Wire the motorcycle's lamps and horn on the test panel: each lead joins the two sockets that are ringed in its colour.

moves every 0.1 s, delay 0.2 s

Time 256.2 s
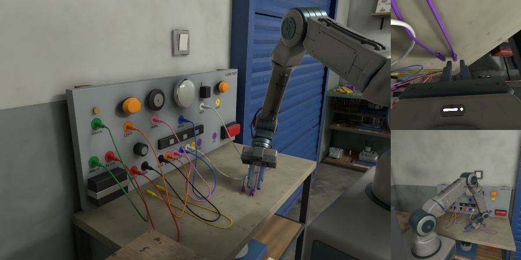C517 R546608450473571435593500463019e572489448

R500507500
hold
hold
R500500500500500500481
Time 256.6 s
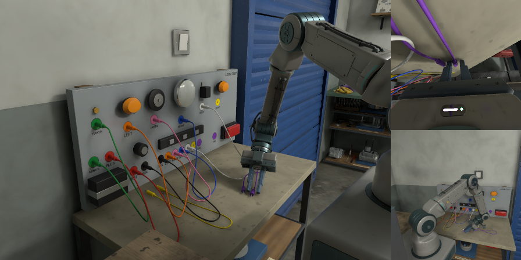C517 R546610450473571435593500463019e572491449

hold
hold
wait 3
R500488500
R500474501500501501500
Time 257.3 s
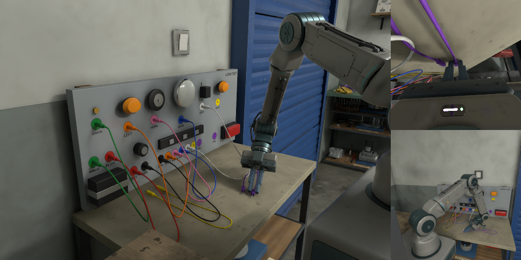C517 R546610450473571435593500463011e572491449

R501463503500506500500
R502462509500513500500
R506469522500522500500
R510479534500528500500
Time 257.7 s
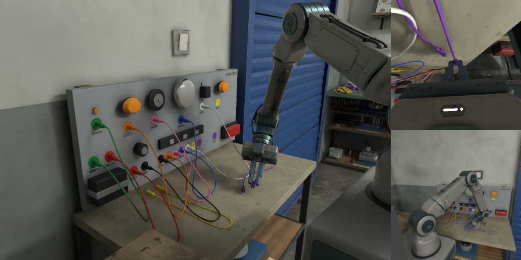C517 R546597452468571438589501454011e575481444

R513485542499532500500e531491503
R513487545499533501500
R514488545500533501500
R514488545501532500500
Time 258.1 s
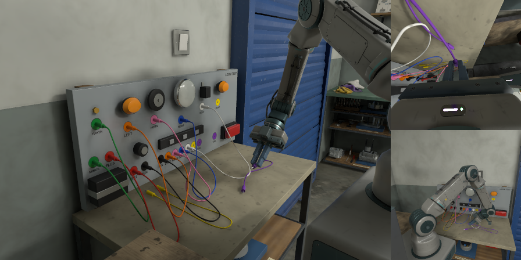C517 R551590468444571457561500421011e587476444

R511488545500532500500
R509488546500533500500
R505489546500533500500
R500489546501533500500
